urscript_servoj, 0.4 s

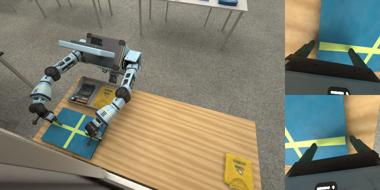R joints 127 20 -102 42 111 -76 19, 716 -208 40, 8 23 -97, 2 -97 -23, 107. L joints 128 13 -105 39 113 -76 23, 716 156 36, 7 -21 -98, -1 -98 21, 110. Torso joints 311. Base. Camera 885 636 1136, -50 -19 -84, -33 94 -2
servoj([2.2181, 0.3518, -1.7746, 0.7354, 1.9351, -1.3346, 0.3270]) # right
rq_move(6) # right
servoj([2.2289, 0.2349, -1.8335, 0.6882, 1.9711, -1.3223, 0.3965]) # left
rq_move(1) # left
set_torso([0.311])
set_base([0.000, 0.000, 0.0000])

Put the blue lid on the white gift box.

servoj([2.2074, 0.3480, -1.7753, 0.7297, 1.9332, -1.3248, 0.3238]) # right
servoj([2.2239, 0.2317, -1.8550, 0.6866, 1.9868, -1.3038, 0.3894]) # left
